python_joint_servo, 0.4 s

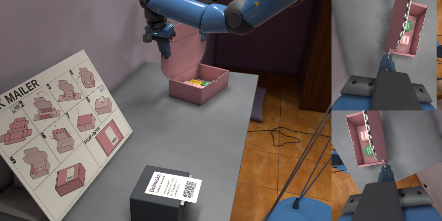R joints 0 43 54 22 -98 -88, 670 -129 182, -2 37 -93, 100 2 -1, 2. L joints 0 41 58 22 -99 -85, 665 135 182, -1 -38 -93, -100 -2 2, 2. Torso joints 739. Base. Camera -31 1074 575, 52 -71 -47, -80 -60 1
right.servo_j([-0.007, 0.755, 0.948, 0.383, -1.712, -1.533])
right.gripper.move(0.002)
left.servo_j([0.005, 0.722, 1.007, 0.391, -1.727, -1.487])
left.gripper.move(0.002)
torso.move(0.739)
base.move(0.000, 0.000, 0.000)

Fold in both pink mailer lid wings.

right.servo_j([-0.010, 0.662, 1.115, 0.375, -1.699, -1.298])
right.gripper.move(0.000)
left.servo_j([0.000, 0.632, 1.170, 0.380, -1.711, -1.252])
left.gripper.move(0.001)
